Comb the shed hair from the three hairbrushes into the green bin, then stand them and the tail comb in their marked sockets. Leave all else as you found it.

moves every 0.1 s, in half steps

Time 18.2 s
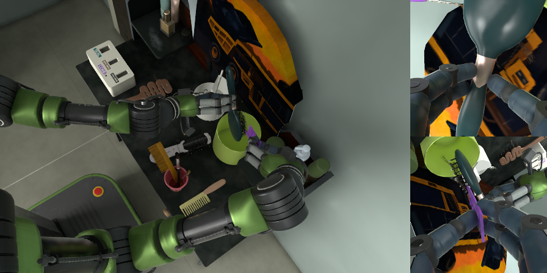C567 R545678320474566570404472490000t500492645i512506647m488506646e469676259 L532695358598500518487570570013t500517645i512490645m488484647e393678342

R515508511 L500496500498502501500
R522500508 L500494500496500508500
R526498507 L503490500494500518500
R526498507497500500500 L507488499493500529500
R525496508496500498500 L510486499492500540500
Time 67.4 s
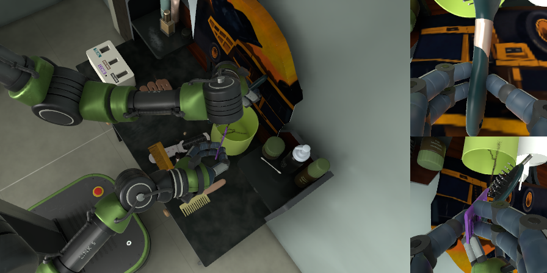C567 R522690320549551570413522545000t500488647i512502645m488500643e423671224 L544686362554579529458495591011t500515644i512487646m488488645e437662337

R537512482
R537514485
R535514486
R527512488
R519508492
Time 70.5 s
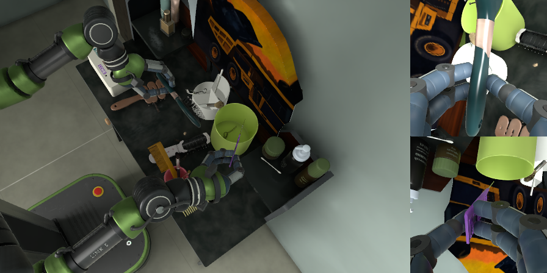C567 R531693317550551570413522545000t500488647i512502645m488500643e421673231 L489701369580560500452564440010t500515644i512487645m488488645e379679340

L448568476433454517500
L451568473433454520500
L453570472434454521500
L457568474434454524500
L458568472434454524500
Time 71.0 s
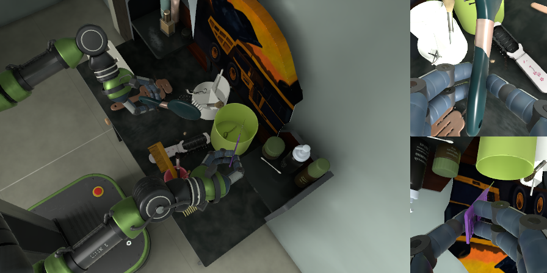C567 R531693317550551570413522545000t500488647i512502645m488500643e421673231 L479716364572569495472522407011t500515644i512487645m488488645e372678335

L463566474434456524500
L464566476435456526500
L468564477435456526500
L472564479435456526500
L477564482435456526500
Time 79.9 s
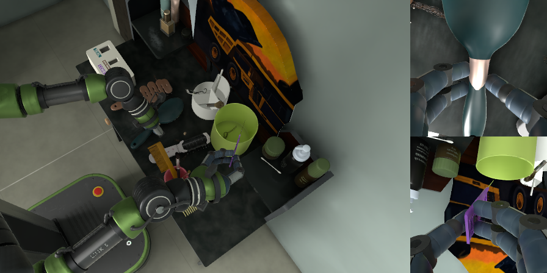C567 R531693317550551570413522545000t500488647i512502645m488500643e421673231 L478749360510599511573500431014t500515645i512484646m488483646e378679341

Lt500478489i500518492m500519492
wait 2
R503488503496498501500 L500490500
R508474506490496503500 L499478498502500496500
R519448510481492505500 L492460494503500479500
R526428515471488509500 L484440490510498455500
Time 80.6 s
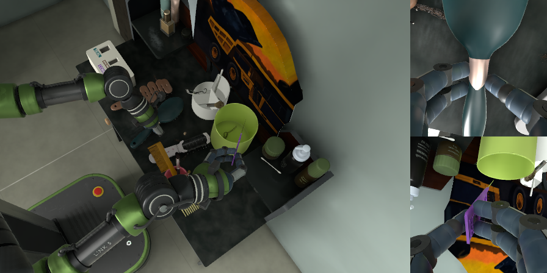C567 R533690318548555568412523543000t500488647i512502645m488501643e424674233 L478747359513598511573498431014t500515645i512484646m488483646e376678340

R531414518463484512500 L475414511526492428500
R532408520458480515500 L468390540543484412500
R533408517456478516500 L461374577558470410500
R536412514453478516500 L454372610565458419500
R536418512452478517500 L437396634564440439500
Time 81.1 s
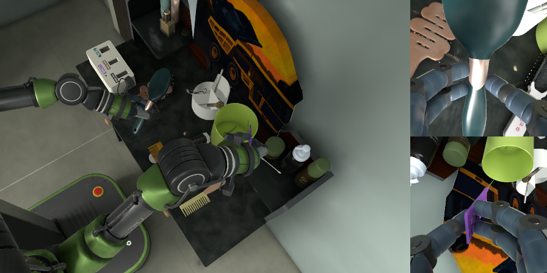C567 R539674321534576555406524525000t500488647i512502645m488501643e444679250 L474726368557572540573477436014t500515645i512484646m488483646e349671331

R535428507452478517500 L422424647553428458500
R531442503459480516500 L416456636539426472500
R523458499466484513500 L420476617528432484500
R517468496472488510500m500483490 L425490600522438489500
R513474494478490508500 L424488603528434490500
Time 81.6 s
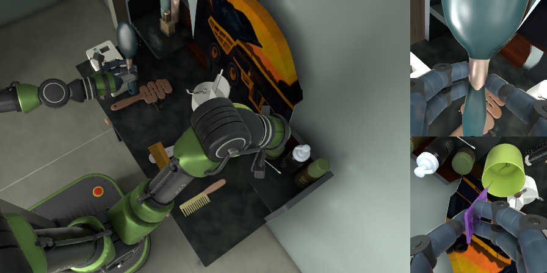C567 R545663322520591535402519507000t500488647i512502645m488500643e467676267 L459715395541545579591474467014t500515645i512484646m488483646e343668327

R512478495481492505500 L418476621543422490500
R507484496485494504500 L415466629560412500500t500479490
L414466625567404517500
L423478601558400535500
L440498574536398546500
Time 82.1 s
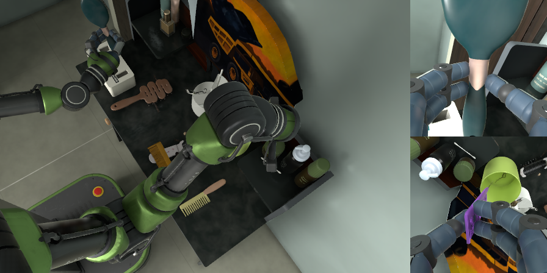C567 R547660321516595527401517501000t500488647i512502645m488500643e473673271 L441709419488512599597481514014t500515645i512484646m488483646e357674332

L459512545516408544500
L480520522500428534500
L494518508492452522500
hold
hold
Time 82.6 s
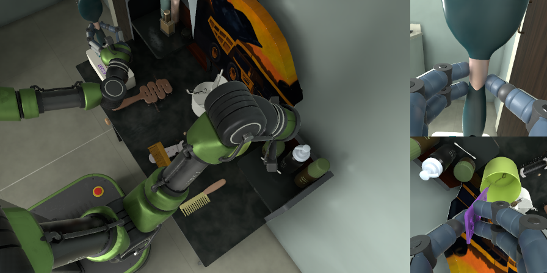C567 R547660321516595527401517501000t500488647i512502645m488500643e473673271 L435712425444500583583500556014t500515645i512484646m488483646e377679340

hold
hold
hold
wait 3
R500500497
hold
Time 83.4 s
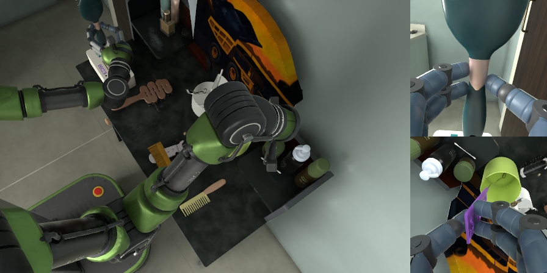C567 R547660321516595527401517501000t500488647i512502645m488500643e473673271 L435712425443500582582500557014t500515645i512484646m488483646e378679341

hold
Lt500480491i500519491m500520492
hold
hold
L499504498501498502500
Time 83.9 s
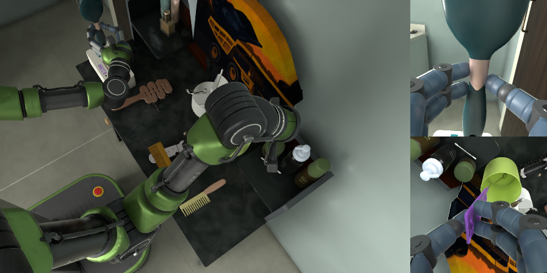C567 R547661321516595527401517501000t500488647i512502645m488500643e473673271 L435712425443500582582500557014t500515645i512484646m488483646e378679341

L500510500
L502518499500498503500
L503524500500498503500
L502536499
L500544500500498500500
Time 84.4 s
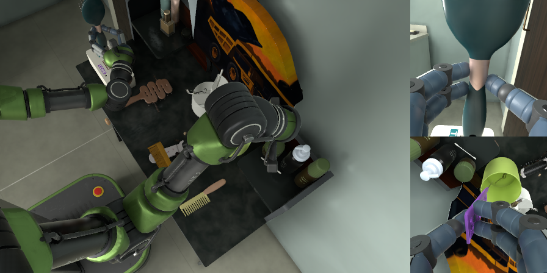C567 R547661321516595527401517501000t500488647i512502645m488500643e473673271 L436716425442499581581502558014t500515645i512484646m488483646e381679342

L497552500
L497554500
L499552498
L499548498
L499538498
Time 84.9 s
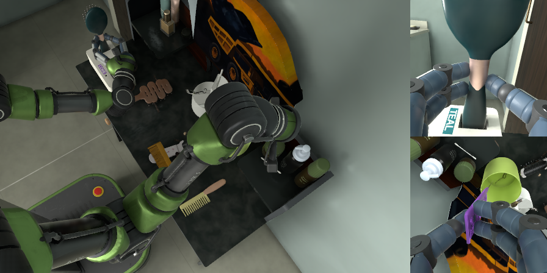C567 R547661321516595527401517501000t500488647i512502645m488500643e473673271 L436727425441499581581502559014t500515645i512484646m488483646e387679344

L499528498
hold
hold
hold
hold
Lt500485494i500514494m500515495
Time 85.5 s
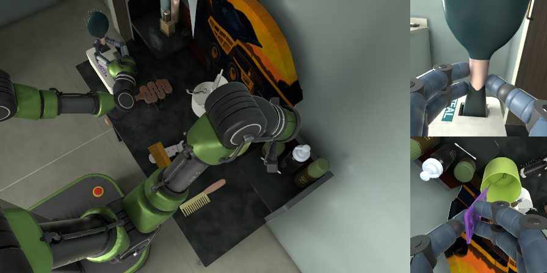C567 R547661321516595527401517501000t500488647i512502645m488500643e473673271 L436730425441499581581502559014t500515645i512484646m488483646e390679345

Lt500495498i500505498m500505498
Lt500501500i500499500m500499500
Lt500502500i500498500m500498500
Lt500503500i500497500m500497500
Lt500503500i500496500m500496500
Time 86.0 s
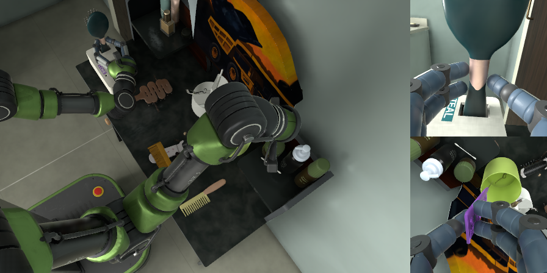C567 R547661321516595527401517501000t500488647i512502645m488500643e473673271 L436730425441499581581502559020t500518645i512482646m488481647e390679345

Lt500506500i500495500m500495500
L497500500m500497500
R499498498 Lt500504500
hold
R499498496 L499498498
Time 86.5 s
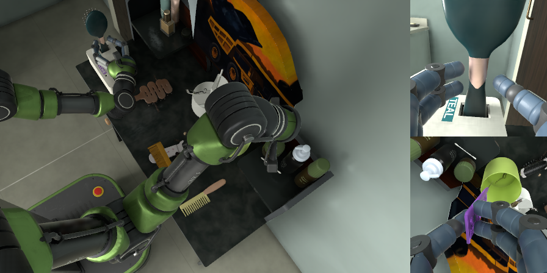C567 R547661321516595527401517501000t500488647i512502645m488500643e473673271 L436731425441499581581502559030t500524645i512477646m488477647e390679345

R498502488508502504500 L504498492
R498506476516502507500 L508498485
R498516454530506511500 L517498473502506499500
R498524436543508516500 L525498461502516499500
R497532422551510520500 L533492449502548493500
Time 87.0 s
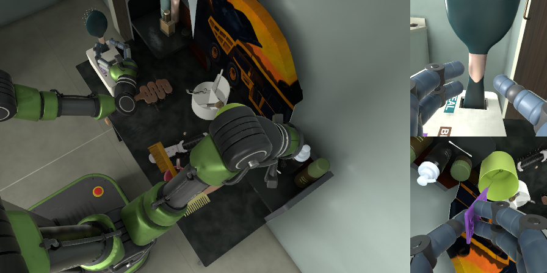C567 R547663315512591539401511505000t500488647i512502645m488500643e470675265 L438731422444499583583501556031t500524645i512477646m488477647e390679344

R496534417556512523500 L539486444497580487500
R495540416558512522500 L551482439482604481500
R493542417558512522500 L561482433466612481500
R494546421555512522500 L570484428448606491500
R497548424554512520500 L573486425436596502500
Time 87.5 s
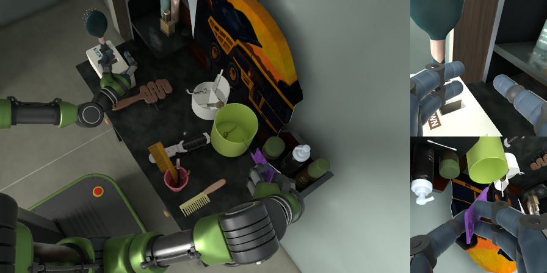C567 R547671300503571570401491513000t500488647i512502645m488500643e457678254 L451728411503516599600494498031t500524645i512477646m488477647e361676336

R499548430549510519500 L572484424435588513500
R498548436545510517500t500522489i500484491m500482489 L569482424434584521500
R498544444540508516500 L562482424437580527500
R497534456532508513500 L543492430432572537500
R497526469523506509500 L523506434426566546500
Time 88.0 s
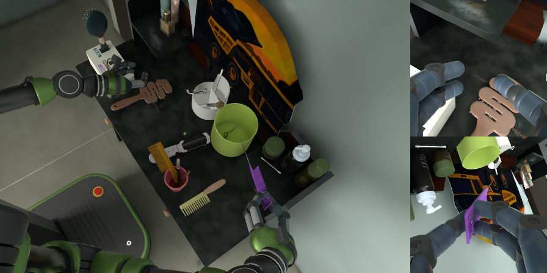C567 R547679288500546589404474514000t500488647i512502645m488500643e450679252 L466727396547559566584493447031t500524645i512477646m488477647e354672325

R497514481 L499520446422560560500
L481526456424556571500
L471524472435554581500
L470518486447552586500
L478508495462546576500
